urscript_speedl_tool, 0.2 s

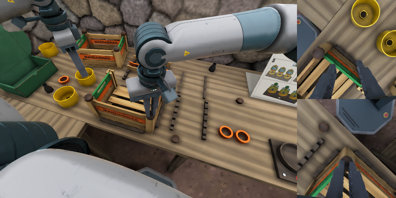R 7 401 239, 0 100 1, -96 0 -29, 10. L -267 344 402, 0 100 0, -52 0 85, 46. Base. Head 24 53. Camera 561, 0 80 60, 100 0 0

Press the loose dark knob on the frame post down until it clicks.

speedl(in_tool([-0.002, 0.000, -0.041, 0.00, 0.00, 0.00]), a=5) # right
rq_move(234) # right
speedl(in_tool([-0.001, 0.002, 0.001, 0.00, 0.00, 0.00]), a=5) # left
rq_move(164) # left
set_base([0.000, 0.000, 0.00])
set_head([0.00, 0.00])
